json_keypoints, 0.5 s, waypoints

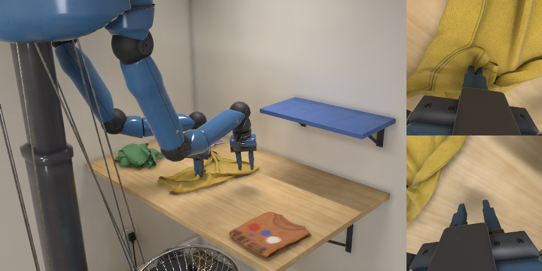R 559 -181 96, 14 0 -99, 64 -77 9, 34. L 492 17 24, -1 0 -100, 53 -85 0, 4. Base. Camera -616 -1298 815, 61 71 -34, 75 -66 -4
{"right": {"points": [542.6, -181.0, 215.0, 541.5, -160.3, 93.7, 576.0, -201.8, 98.4]}, "left": {"points": [492.5, 17.1, 144.2, 498.1, 6.8, 24.2, 485.3, 27.2, 24.3]}, "base": [0.0, 0.0, 0.000]}

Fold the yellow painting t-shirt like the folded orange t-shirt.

{"right": {"points": [542.5, -181.0, 214.9, 541.5, -160.2, 93.6, 576.0, -201.8, 98.3]}, "left": {"points": [491.3, 19.4, 145.9, 496.3, 10.2, 25.8, 484.9, 28.4, 25.9]}}
